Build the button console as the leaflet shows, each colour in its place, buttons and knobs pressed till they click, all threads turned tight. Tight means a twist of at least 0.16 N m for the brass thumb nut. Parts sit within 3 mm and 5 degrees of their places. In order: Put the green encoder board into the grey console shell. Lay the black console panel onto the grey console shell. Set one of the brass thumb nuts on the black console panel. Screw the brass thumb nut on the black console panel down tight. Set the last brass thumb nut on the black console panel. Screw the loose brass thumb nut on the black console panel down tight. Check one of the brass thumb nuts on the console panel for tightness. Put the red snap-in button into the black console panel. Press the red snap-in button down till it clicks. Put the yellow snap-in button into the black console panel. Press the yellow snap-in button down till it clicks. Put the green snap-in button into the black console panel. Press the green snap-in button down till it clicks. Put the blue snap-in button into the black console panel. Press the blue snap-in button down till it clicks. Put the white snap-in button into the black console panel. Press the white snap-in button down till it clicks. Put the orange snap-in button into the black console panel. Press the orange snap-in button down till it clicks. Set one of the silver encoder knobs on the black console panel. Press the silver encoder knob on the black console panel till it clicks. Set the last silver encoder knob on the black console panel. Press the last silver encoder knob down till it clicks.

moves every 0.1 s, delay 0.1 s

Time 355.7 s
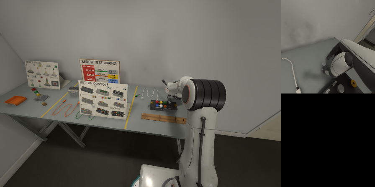C542 R572671430488594532589496545022t522536676i522597678m509562606r486557594l470555585e546553306 E508541

R499509503
R500504501
hold
hold
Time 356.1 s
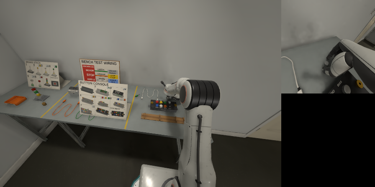C542 R572675432488594532589496545022t522536676i522597678m509562606r486557594l470555585e546555309 E508541

Rt499501500i499499500
R500499499501500500500t500505500i500495500
Ri500495500
R501499499i500494500
Rt499503500i500494500
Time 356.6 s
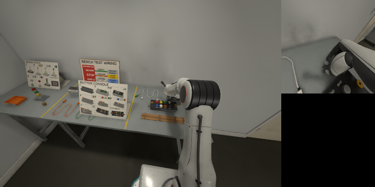C542 R572675432488594533589496545016t522540676i522592678m509562606r486557594l470555585e546555309 E508541

Rt499503500i500494500
Rt499503500i500494500
Rt500504500i501494500
Rt500504500i501494500
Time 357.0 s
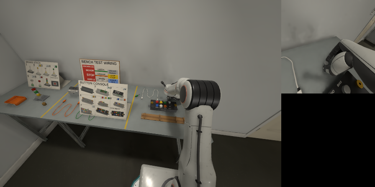C542 R572675432488594533589495545009t521544676i522585678m509562606r486557594l470555585e546555309 E508541

Rt500499500i500498499
Rt500503499i500495498m500500499r500500499l500500499
Rt501507498i501492497m500500496r500500496l500501497
R500497499t501511497i501491497m500499495l501500496
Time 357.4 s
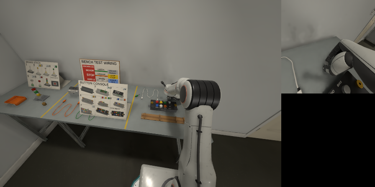C542 R572675432488594533589495545007t521544677i522582678m509562605r486557593l470555584e546555309 E508541

R499487496m500500495r500500496l501501496
R498476492m500500495r500500496l501501496
R496468482500499500500m500500496r500500496
R493467472499497501500m500500496r500501496l500501497
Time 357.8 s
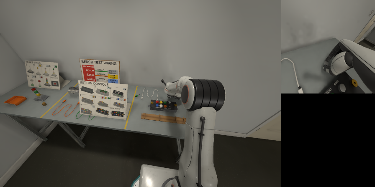C542 R571668430488594533589495545006t521545676i523582678m509562599r486557588l470557579e545552305 E508541

R490470464499497501500m500500496r499501496l500501497
R489476460500497500500
R488483457500496500500m500500496r499501496l500501497
R488488456499496501500
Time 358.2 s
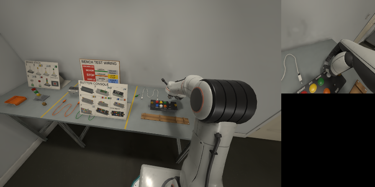C542 R567656414487593533587495548006t521545676i523582678m509563595r486557583l470558575e544542289 E508541

R489496458498497501500m500500496r500502497l500501497
R490503464499497501500
R492511474m500501497r500502499l500501499
R496514485499499500500
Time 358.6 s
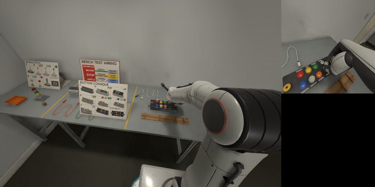C542 R563655398485593533585496552006t521545676i523582678m509563590r486559580l469559572e543536273 E508541

R498510493r499502499
R500503498
hold
hold
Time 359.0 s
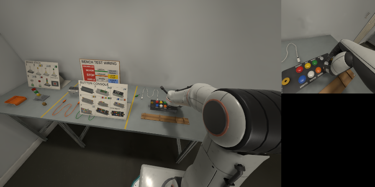C542 R562658395485594532585496553007t521545676i523582678m509564589r485561579l469560572e542536273 E508541

R501503499499499500500
R501507499
R501508499
R501507499
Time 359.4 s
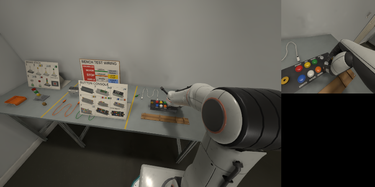C542 R562660395485594530584496554007t521545676i523582678m509564589r485561579l469560572e542536274 E508541

R501506499
R500506499
R500504499
hold
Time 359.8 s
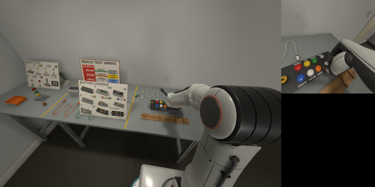C542 R562663395485594530584496554007t521545676i523582678m509564589r485561579l469560572e543537276 E508541

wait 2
Rt501505499i501496499
R500499498t500499500i500499500
Ri500501500
R500498499t500498500i500501500
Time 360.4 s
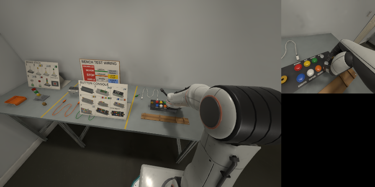C542 R562663395485594531584496554008t522545676i523583678m509564589r485561579l469560572e543537276 E508541

Rt500498500i500502500
R500497500t500497500i499503500
R500493500t500499500
R501489500i499505500m500500503r500499502l500499502
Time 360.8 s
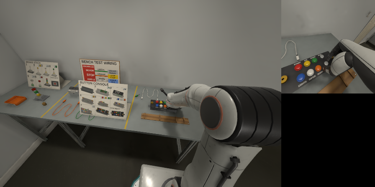C542 R562663395485594530584496554011t521542676i523585678m509564589r485561579l469560572e543537276 E508541

R504488501t500502500m500498510r500497509l501497507
R507489503m500499507r500499507l501498505
R510495505t500501500m500497507r500499504l501498507
R511501506m500498506r501498505l500500504
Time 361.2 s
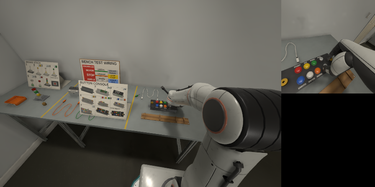C542 R564658396485594530584496554012t521543676i522590678m509562597r485559586l469557578e543536274 E508541

R507508504l500500502
R502511501r500498504l501500502
R500513498m499501502r500500503l501500502
R500517498500500500500
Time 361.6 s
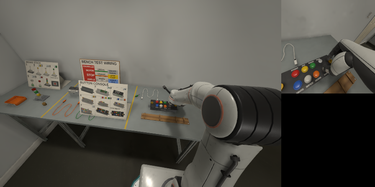C542 R566660398484594531584497554010t522544676i522590678m509560602r486556591l469557581e544537277 E508541

R500516500t498498502m500501502l500499502
R500516500t498497502m500501502
Rt497495503m500501502l501499501
Rt496495502
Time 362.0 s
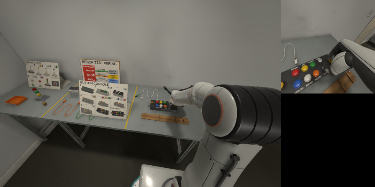C542 R566660398482593531584498554009t524546676i522590678m509561604r486557593l469556584e544537277 E508541

R500514501t495491502i500503500m499501501r499500500
R499506502t495483502i500508500
R499495501t494475501i500514500
R499480496t495466500i500517500
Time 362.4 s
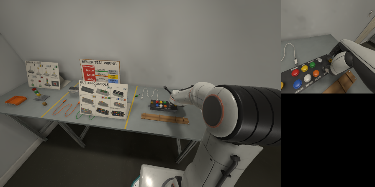C542 R566660398482594530584498554012t523544676i522593678m508562606r486557593l470555585e544537277 E508541

R498466490t498472499i500518500
R497459481t502488499i500515500
R495460475t503499500
R495465473i499504499m501500500
